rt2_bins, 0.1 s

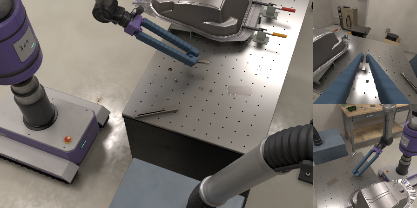R 833 193 70, 81 17 -55, 21 -98 0, 12. Camera 1218 -917 1422, -26 51 -82, 92 39 -5

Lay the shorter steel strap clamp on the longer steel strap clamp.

0 125 112 131 128 128 134 255
